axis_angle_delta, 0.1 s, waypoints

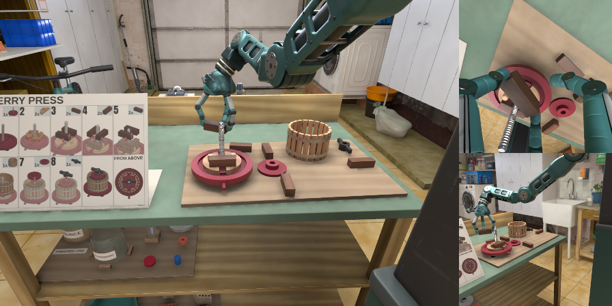R 603 142 138, -6 4 -100, -12 -99 -3, 74, tips 0 -51 152, 29 17 151, -45 26 152. Base. Camera -198 272 458, 86 -17 -47, -20 -98 0

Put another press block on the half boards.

position: -1.5 0.3 -0.5; rotation: 0.01 0.05 1.00 9.5; gripper: 6.0; thumb: 0.0 1.1 -0.1; index: -0.1 0.0 0.0; middle: 1.5 -0.5 -0.2
base: 0.0 0.0 -0.1
